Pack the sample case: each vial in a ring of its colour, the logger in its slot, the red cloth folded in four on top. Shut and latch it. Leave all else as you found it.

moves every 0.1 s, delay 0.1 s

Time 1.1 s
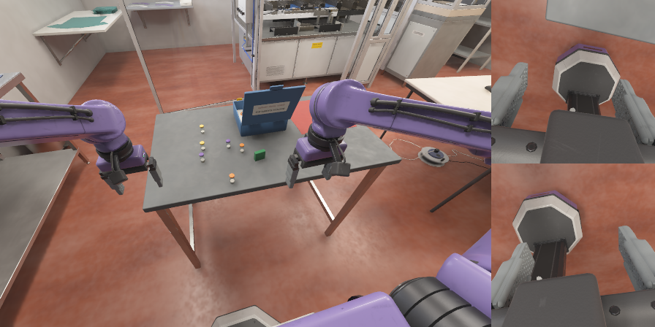C548 R541600327500600500597500526094e615547287 L426612329500600500597500526094e422516256 E485547

hold
E509499
E531496
E563493
E598489
E628486
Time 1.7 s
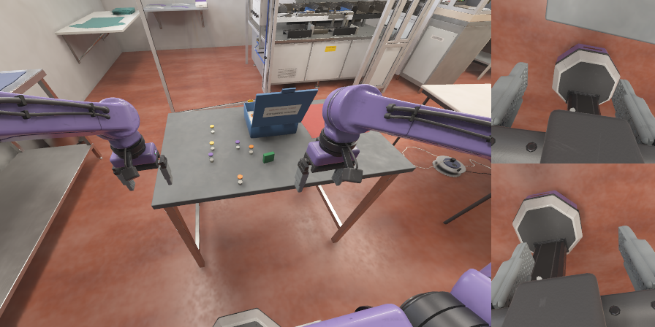C547 R554601321500600500599500512094e622547271 L441613338500600500599500513094e427516267 E493546

E647483
E653483
E645483
E625486
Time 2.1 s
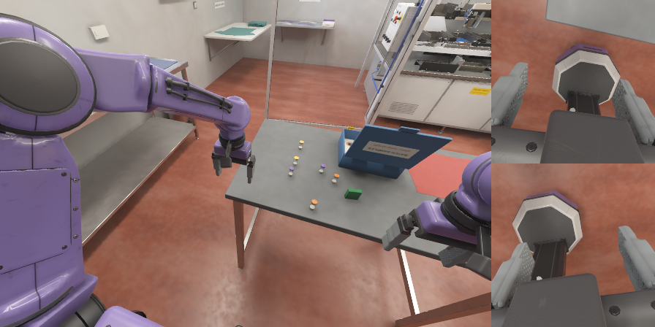C543 R596602275500600500590500456094e625549197 L511614353500600500590500456094e460518301 E527543

E593489
E556494
hold
hold
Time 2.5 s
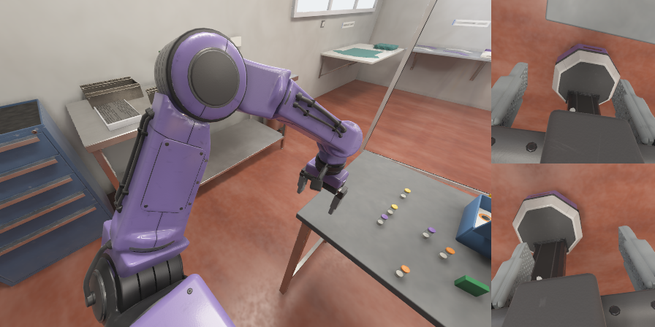C540 R607603238500600500568500426094e606550154 L555615340500600500568500427094e489518310 E548540

hold
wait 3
R500499500 L500499500
R500495500e500495500 L500495500e500495500
R500487500e500487500 L500487500e500487500
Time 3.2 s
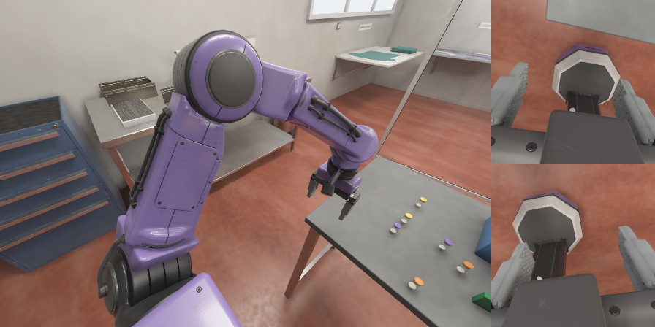C540 R607603234500600500565500424094e603550150 L559615338500600500565500424094e492519311 E550540

R500478500e500478500 L500478500e500478500
R499470500e499472500 L500469500e499472499
R499466500e499469500 L499466500e498470499
R500467500e499469500 L499467500e498470499
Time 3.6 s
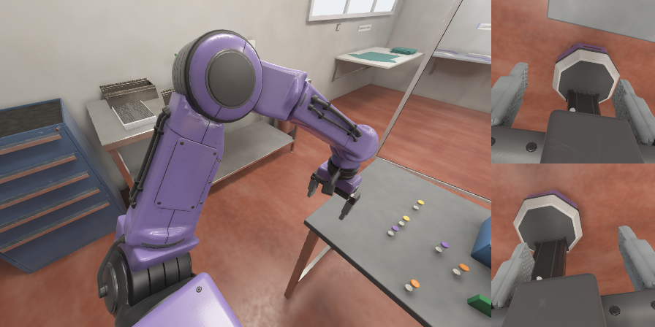C540 R607602234500600500565500424094e603548150 L559614338500600500565500424094e491517310 E550540

R500469500e500470500 L499469500e499471500
R500471500e500471500 L500472500e500471500
R500471500e500472500 L500472500e500471500
R500473500e500472500 L500473500e501472500
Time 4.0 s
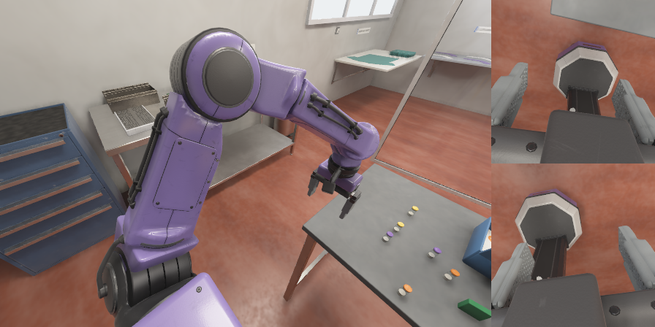C540 R607601234500600500565500424094e603548150 L559613338500600500565500424094e491517310 E550540

R500477500e501474500 L500477500e502473501
Re501482500 L500485500e502481501
hold
R500498500
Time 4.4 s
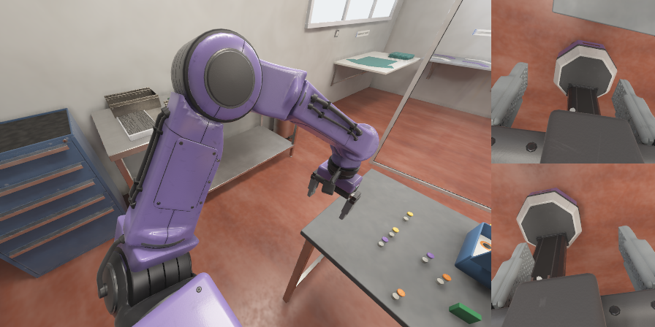C540 R607603234500600500565500424094e603549150 L559614338500600500565500424094e492518311 E550540

hold
hold
hold
hold
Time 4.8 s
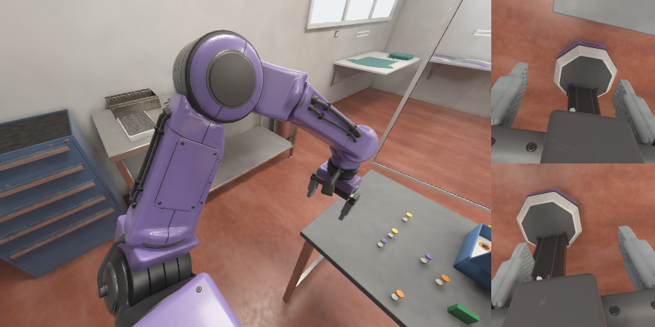C540 R607603234500600500565500424094e603550150 L559615338500600500565500424094e492518311 E550540

E496501
E477507
E446518
E411530
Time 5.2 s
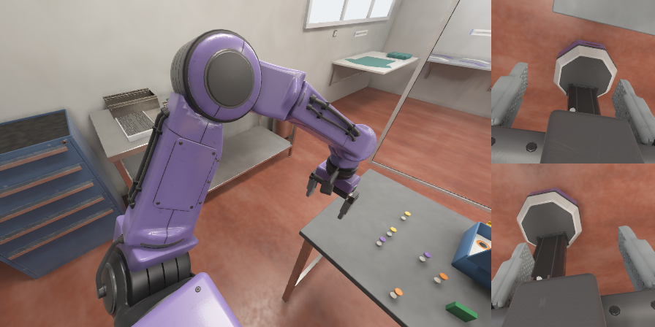C541 R607603236500600500566500425094e604549152 L557615339500600500567500425094e490518310 E549540

E380540
E359547
E352549
E359547
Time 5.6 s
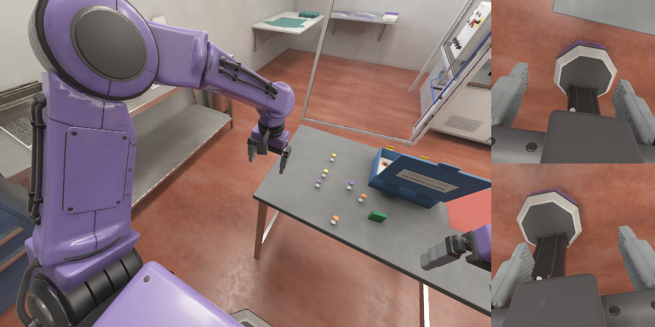C549 R594600279500600500591500459094e626546202 L507612354500600500591500459094e458515301 E525548

E380540
E413529
hold
hold
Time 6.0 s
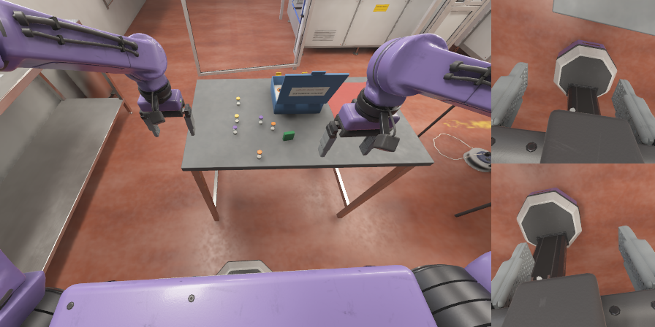C559 R553596324500600500599500513094e622543275 L440608341500600500599500513094e426512269 E493559

hold
hold
hold
hold
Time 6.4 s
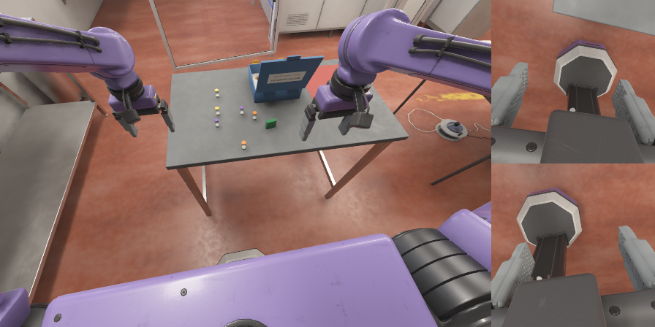C560 R549596327500600500598500518094e619543281 L435608338500600500598500518094e425511266 E490560

hold
B500500501
B500500506
B500500513
B500500522
B500500530
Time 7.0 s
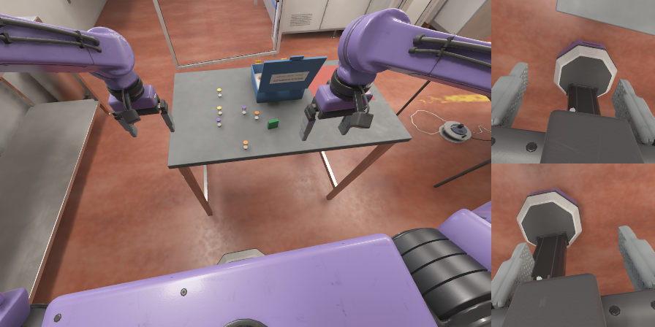C560 R549596327500600500598500518094e619543280 L435608338500600500598500518094e425511266 E490560

R498500500 L498500499 B500500538
B500500546
B500500553
B500500559
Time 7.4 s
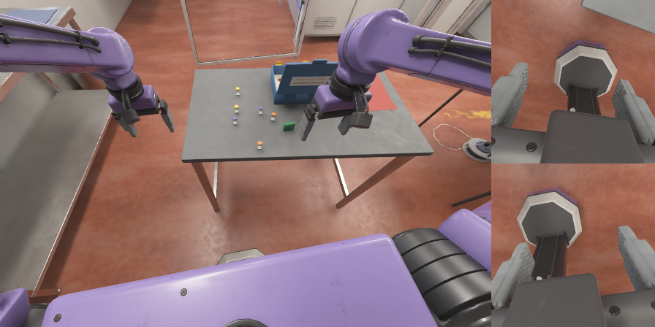C560 R549596327500600500598500518094e620542279 L434608338500600500598500518094e425511267 E490560

B500500565
B500500571
R499500500 L499500499 B500500576
B500500580
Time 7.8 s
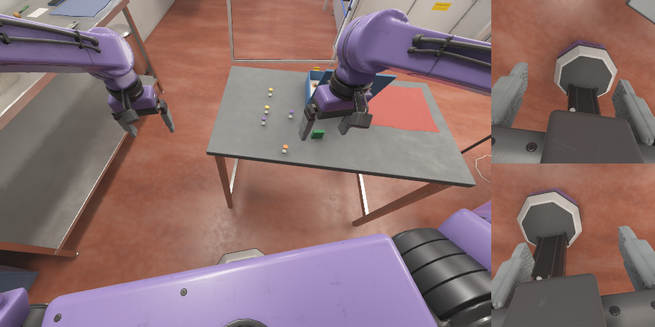C560 R549596327500600500598500518094e621542278 L434608338500600500598500518094e426511268 E490560

B500500583
R499499500 B500500586
B500500589
B500500590
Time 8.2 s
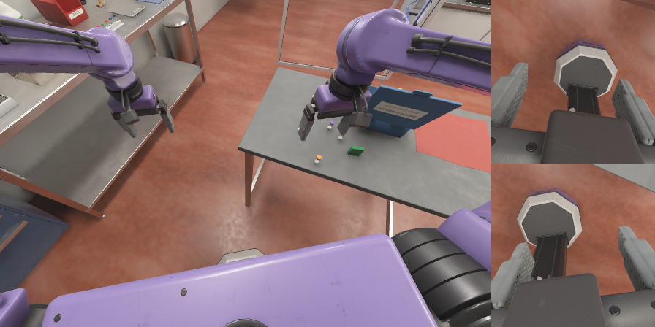C560 R548596327500600500598500518094e619542281 L434608338500600500598500518094e424511265 E490560

B500500591
B500500590
B500500590
B500500587
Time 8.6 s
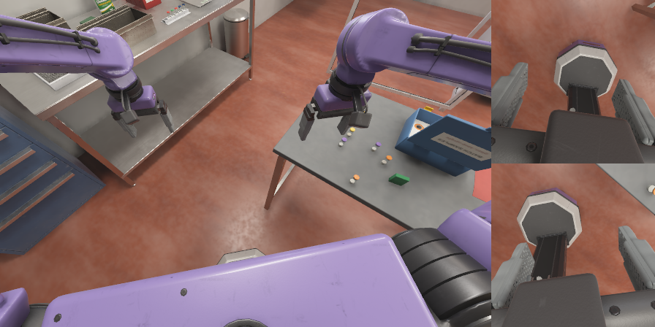C560 R548596327500600500598500518094e619542281 L434608338500600500598500518094e424511265 E490560

B500500585
B500500582
B500500578
B500500573
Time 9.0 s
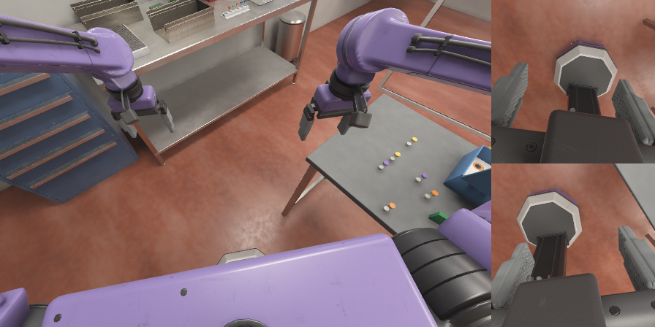C560 R548596327500600500598500518094e619542281 L434608338500600500598500518094e424511265 E490560

B500500567
R501500499 B500500561
B500500555
B500500548
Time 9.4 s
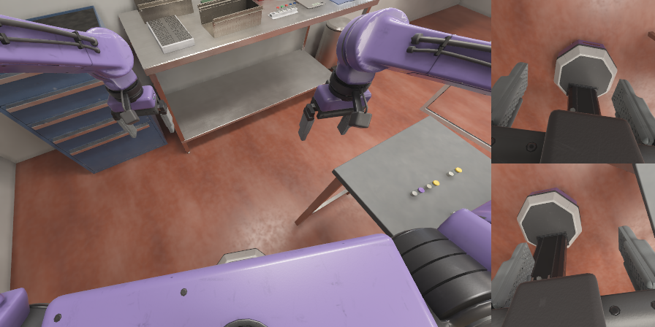C560 R548596327500600500598500518094e620542279 L434608338500600500598500518094e425511267 E490560

L501499500 B500500541
B500500533
R501500500 B500500525
L501500501 B500500517
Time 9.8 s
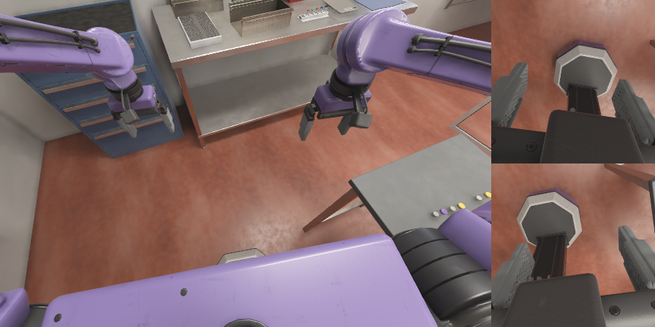C560 R549596327500600500598500518094e619542281 L434608338500600500598500518094e425511265 E490560

R502500499 L502500501
B504500502
B514500500
B527500500
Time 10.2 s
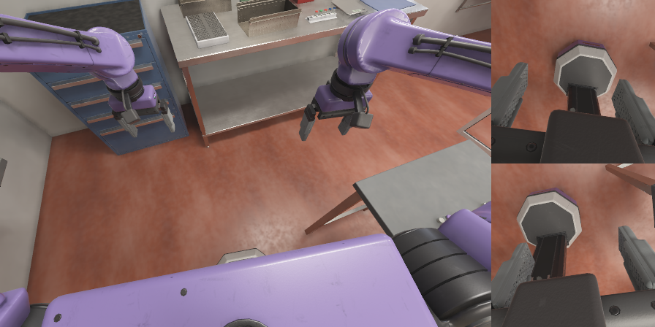C560 R549596327500600501598500518094e619543282 L435607339500600500598500518094e424512267 E490560

B540500500
B551500500
B559500500
B565500500
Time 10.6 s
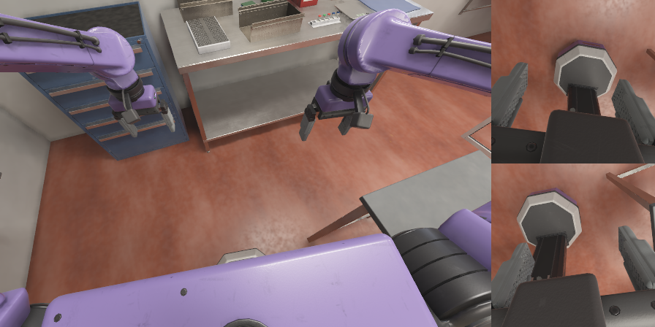C560 R549596327500600500598500518094e620543278 L435608338500600500598500518094e425511263 E490560

B569500500
B570500500
B567500500
B562500500
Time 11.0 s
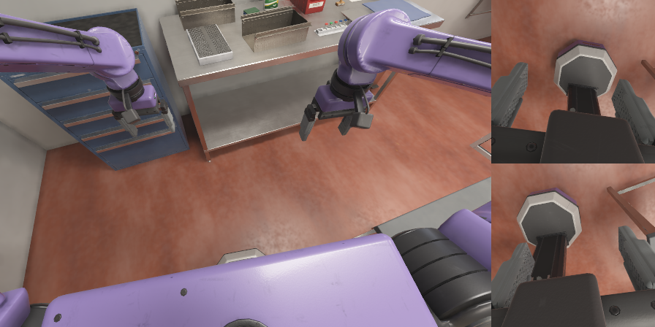C560 R549596327500600500598500518094e619542281 L435608338500600500598500518094e425511265 E490560

B555500500
B545500500
B532500500
B519500501
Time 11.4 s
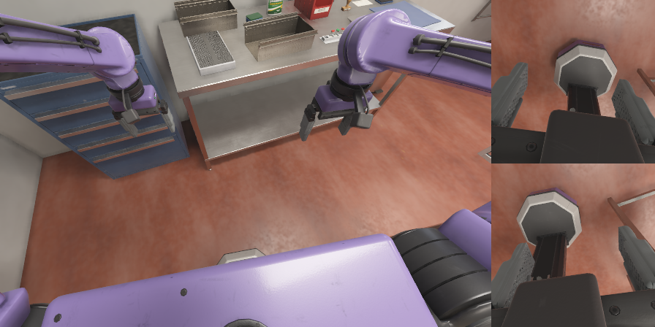C560 R549596326500600500598500518094e620542278 L435608338500600500598500518094e425511263 E490560

B508500500
B506500496
B509500489
B517500482
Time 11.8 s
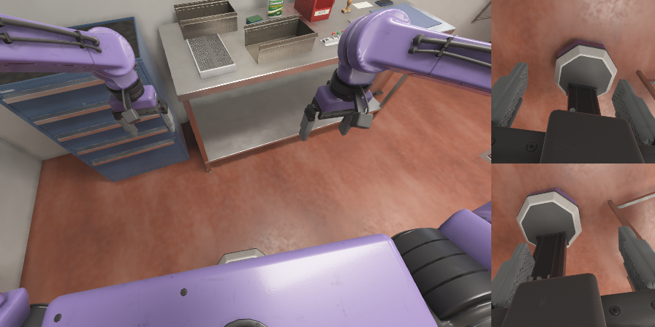C560 R549596327500600500598500518094e619543283 L435607339500600500598500518094e425512267 E490560

B524499475
B531499469
R501501503 B536499463
L501500501 B542498458
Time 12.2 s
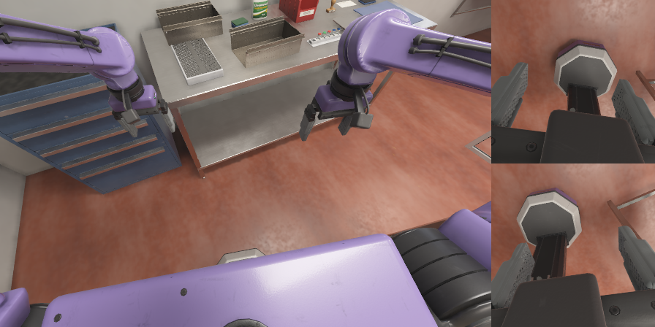C560 R549596327500600500598500518094e619543280 L435608338500600500598500518094e425511263 E490560

B548498451
B553497446
L501501503 B557497442
B562496436
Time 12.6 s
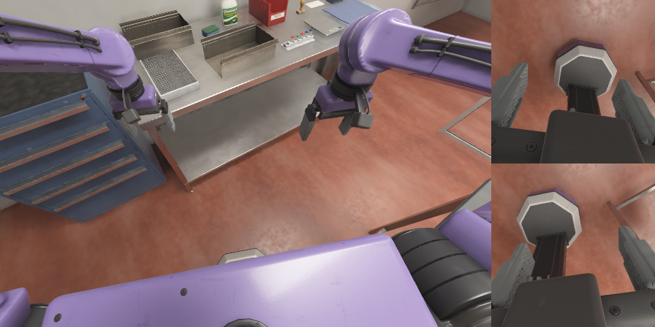C560 R549596327500600500598500518094e620543281 L435608338500600500598500518094e425512266 E490560

B566496434
B570495430
B573495427
B575495424
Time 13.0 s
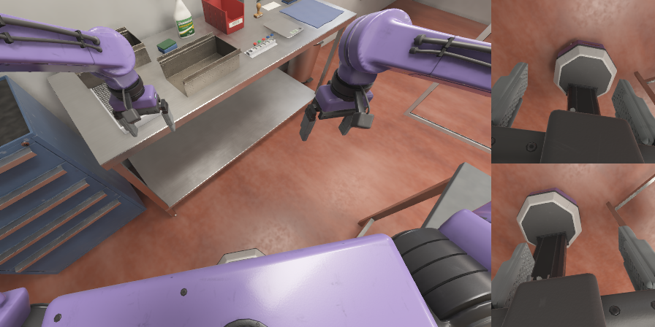C560 R549596327500600500598500518094e619543281 L435608338500600500598500518094e425512261 E490560

R502501501 L502500501 B577495423
B578494421
B579494419
B579494420
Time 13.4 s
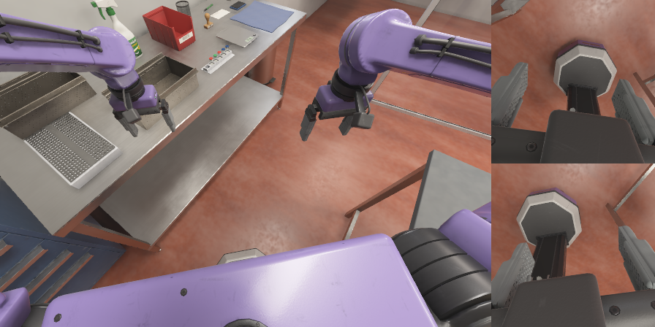C560 R549596327500600500598500518094e620543281 L435608338500600500598500518094e426512266 E490560

B579494421
B579494421
B577494423
B575494426
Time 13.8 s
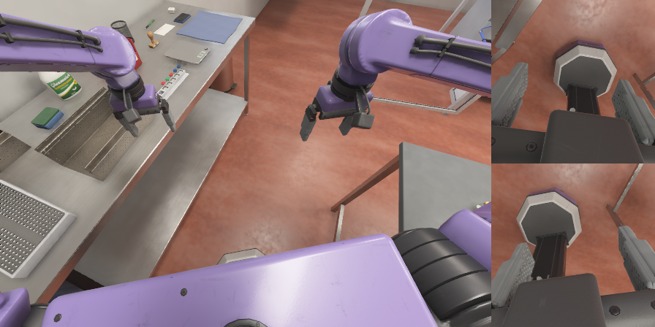C560 R549596327500600500598500518094e620543281 L435608338500600500598500518094e425512266 E490560

B572495428
B569495431
B565495434
B562496438
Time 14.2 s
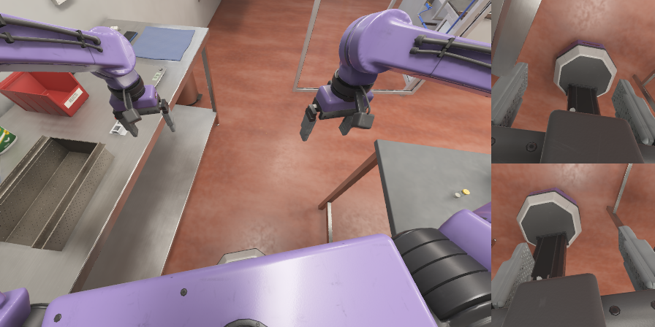C560 R549596327500600500598500518094e620543280 L435608338500600500598500518094e425511266 E490560

B557496444
B552497449
B547497453
R500499498 L500499498 B542498461
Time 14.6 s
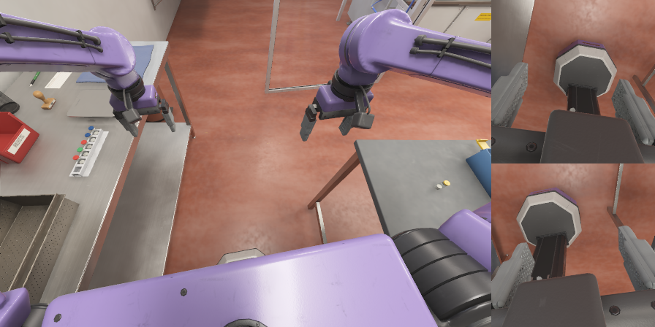C560 R549596326500600500598500518094e619543279 L435608338500600500598500518094e425511262 E490560

L499499498 B535498465
B529498473
B523499480
B517499488
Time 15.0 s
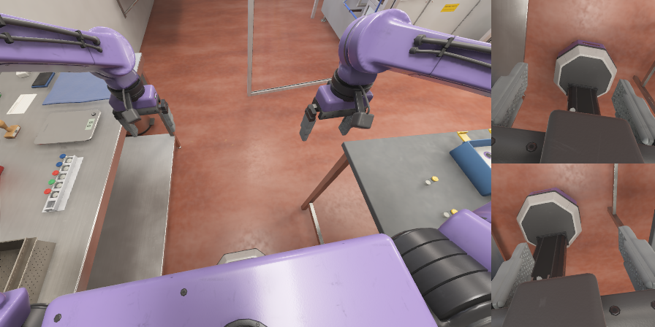C560 R549596327500600500598500518094e619543280 L435608338500600500598500518094e425511265 E490560

R499499499 L499499497 B510499493
hold
R499499498
L500499498
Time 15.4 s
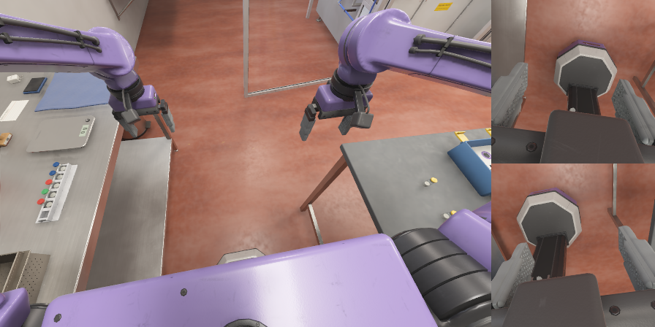C560 R549596327500600500598500518094e619542281 L435608338500600500598500518094e425511265 E490560

hold
hold
hold
hold
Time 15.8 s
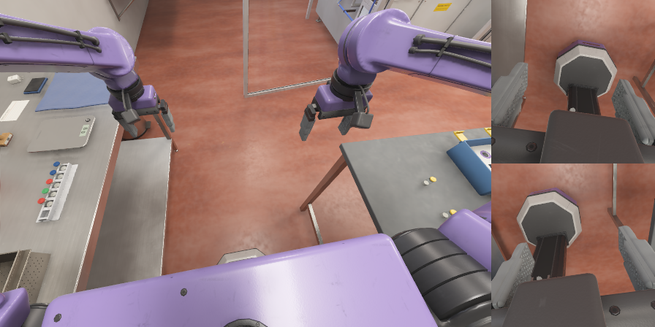C560 R549596327500600500598500518094e619542281 L435608338500600500598500518094e425511266 E490560

hold
hold
B501500500
B506500500
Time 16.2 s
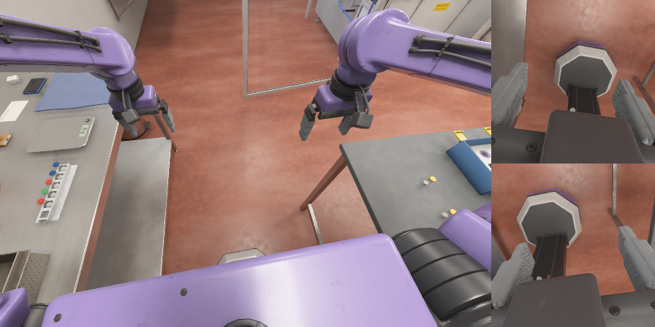C560 R549596327500600500598500518094e619542281 L435608338500600500598500518094e425511266 E490560

B514500501
B523500503
B532500506
B541501508
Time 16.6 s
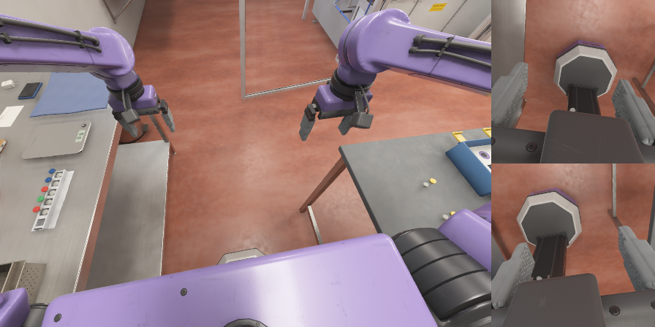C560 R549596327500600501598500518094e619543281 L435608338500600500598500518094e425511265 E490560

B549501509
B556501508
B562502506
B567502506
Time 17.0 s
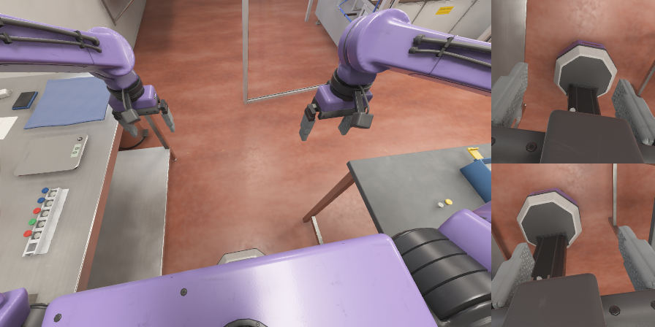C560 R549596327500600500598500518094e620543278 L435608338500600500598500518094e425511263 E490560

B571502505
B574502502
B576502501
B577501500
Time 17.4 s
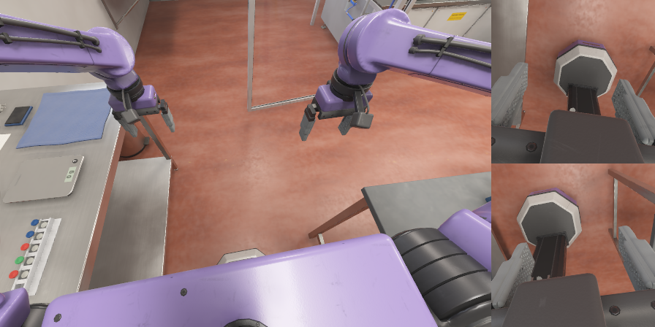C560 R549596327500600500598500518094e619542281 L435608338500600500598500518094e425511266 E490560

B576501499
B573501499
B570501499
B566501498
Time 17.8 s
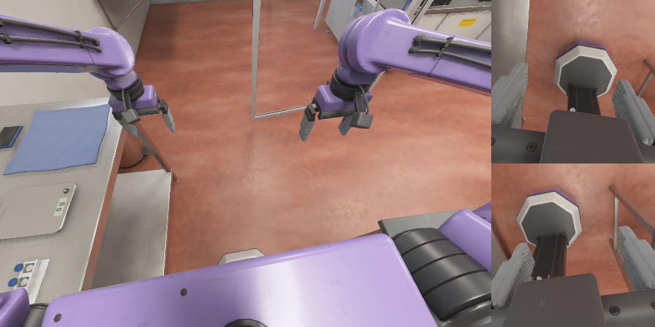C560 R549596327500600500598500518094e619542280 L435608338500600500598500518094e425511265 E490560

B561501498
B555501498
B548501498
B539501498
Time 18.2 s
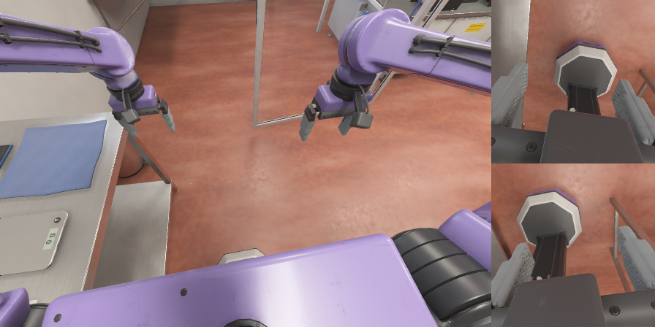C560 R549596327500600500598500518094e619542280 L435608338500600500598500518094e425511265 E490560

B530501498
B522501498
B513501498
B506501498
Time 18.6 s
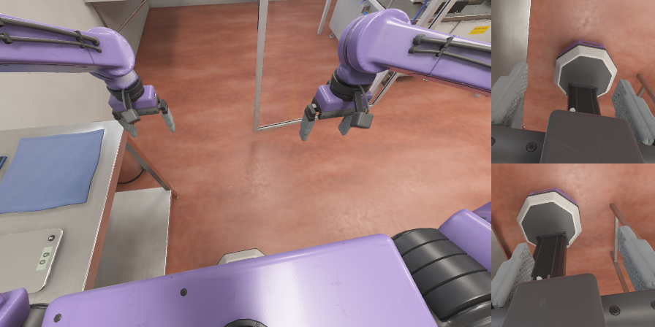C560 R549596327500600500598500518094e620542280 L435608338500600500598500518094e425511265 E490560

B504501496
B509501492
B515500486
B522500478
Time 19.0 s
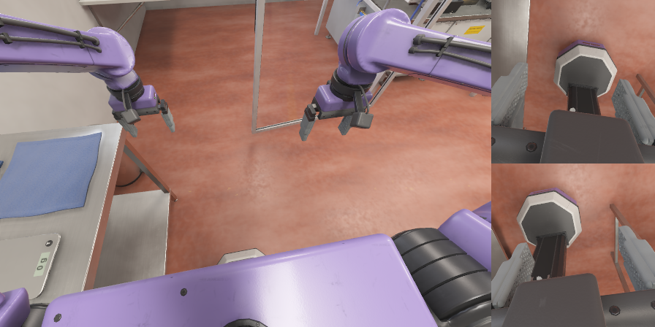C560 R549596327500600501598500518094e619543283 L435607338500600501598500518094e425511267 E490560

B527500470
L501501503 B533499464
B538499457
R502500499 B543498452
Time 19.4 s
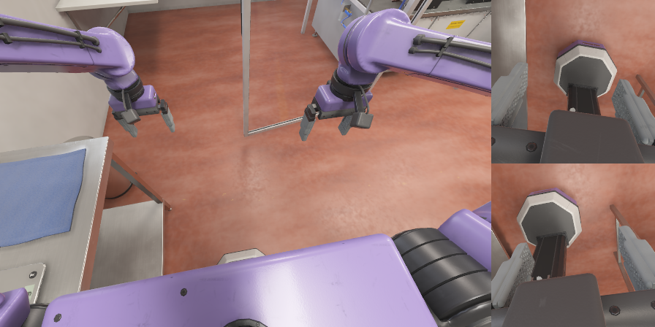C560 R549596327500600500598500518094e619542281 L435608338500600500598500518094e425511263 E490560

L501500501 B548498447
B553497442
L501501502 B558497439
B561496435
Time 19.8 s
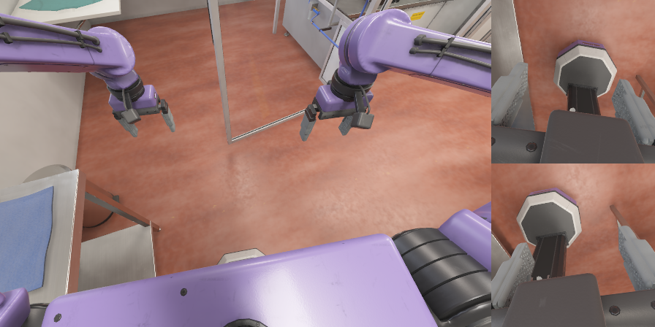C560 R549596327500600500598500518094e619543281 L435608338500600500598500518094e425511262 E490560

B565495431
B568495428
R502500500 B572494427
B574494426
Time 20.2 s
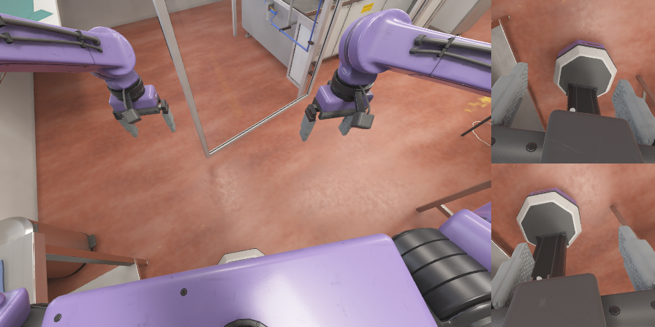C560 R549596327500600500598500518094e619543280 L435608338500600500598500518094e425511261 E490560

L501500502 B576494424
B577494424
B579493421
B580493421
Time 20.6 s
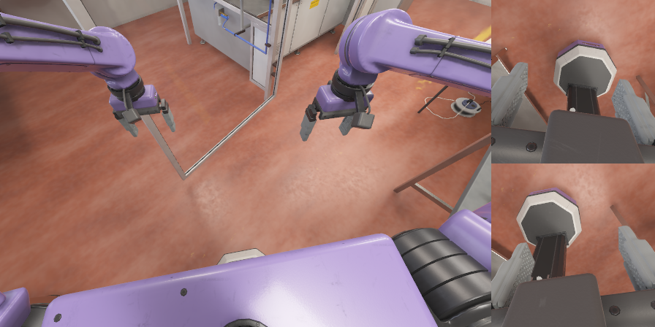C560 R549596327500600500598500518094e619543280 L435608338500600500598500518094e425512260 E490560

B581493422
B581493423
B580493422
B579494424
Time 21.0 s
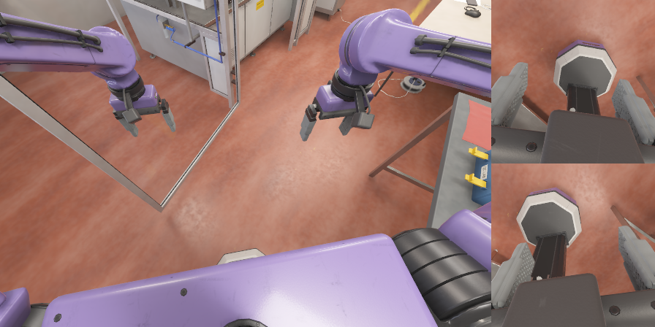C560 R549596326500600500598500518094e620543280 L435608338500600500598500518094e426512266 E490560

B578494425
B576494426
B574494426
B571494431
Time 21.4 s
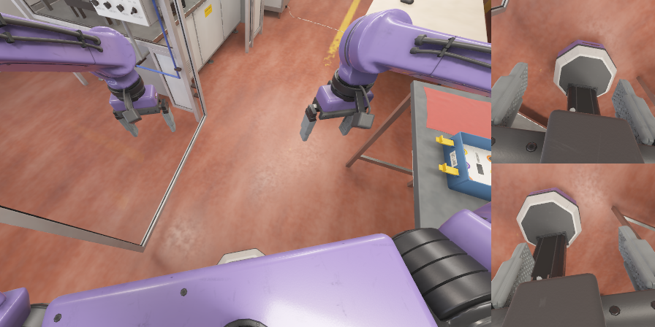C560 R549596327500600500598500518094e619543280 L435608338500600500598500518094e425512260 E490560

B569495434
B565495437
B562496441
B558496445
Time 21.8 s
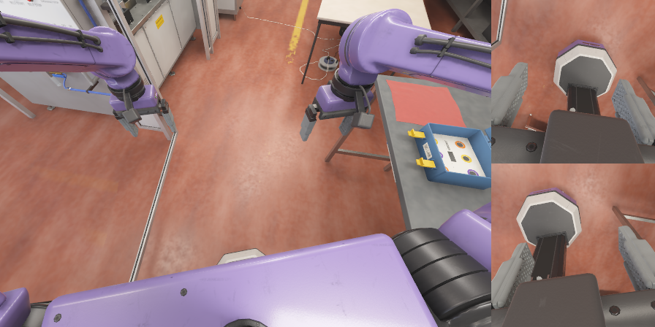C560 R549596326500600500598500518094e619543280 L435608338500600500598500518094e425512261 E490560

L500499498 B554497451
R500500499 B549497454
B544498460
B539498465
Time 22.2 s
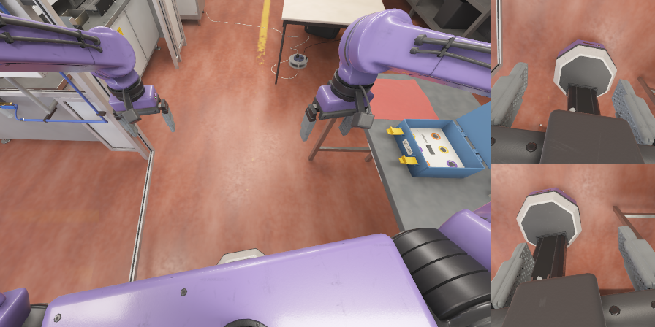C560 R549596326500600500598500518094e620543280 L435608338500600500598500518094e425511265 E490560

B534498471
L500499498 B528499475
R500499499 B523499483
R499499499 L499499498 B517499488
